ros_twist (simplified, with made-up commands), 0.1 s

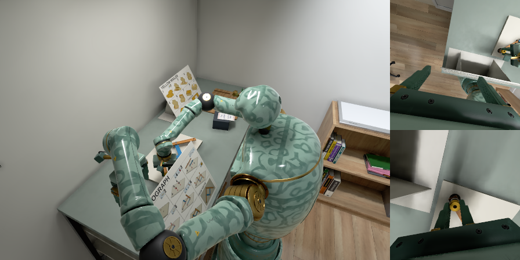R 499 49 64, 0 0 -100, 86 52 0, 22. L 417 343 345, 0 0 -100, 0 -100 0, 110. Base. Camera 63 645 937, 33 -71 -63, -90 -43 1

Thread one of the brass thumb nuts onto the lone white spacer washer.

right_twist: {linear: {x: 0.002, y: -0.001, z: -0.011}, angular: {x: 0.00, y: 0.00, z: 0.00}}
right_gripper: {position: 0.000}
left_twist: {linear: {x: 0.000, y: 0.000, z: 0.000}, angular: {x: 0.00, y: 0.00, z: 0.00}}
left_gripper: {position: 0.110}
cmd_vel: {linear: {x: 0.000, y: 0.000}, angular: {z: 0.00}}
